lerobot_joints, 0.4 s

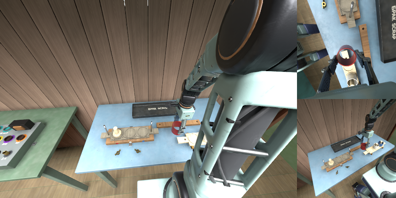R joints 0 8 -14 133 3 40 -108, 350 -79 174, 0 0 -100, 100 2 0, 66. Torso joints 375. Base. Camera 3 128 718, 74 -6 -67, -8 -100 0
{"j1.pos": 0.2, "j2.pos": 7.7, "j3.pos": -14.4, "j4.pos": 133.0, "j5.pos": 3.2, "j6.pos": 39.7, "j7.pos": -108.0, "grip.pos": 48, "t1.pos": 374.9, "forward.pos": 0.0, "left.pos": 0.0, "turn_left.pos": 0.0}

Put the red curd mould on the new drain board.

{"j1.pos": 10.5, "j2.pos": 15.9, "j3.pos": -19.9, "j4.pos": 131.1, "j5.pos": 9.1, "j6.pos": 34.1, "j7.pos": -128.2, "grip.pos": 44, "t1.pos": 374.9, "forward.pos": -0.1, "left.pos": 0.1, "turn_left.pos": 0.0}
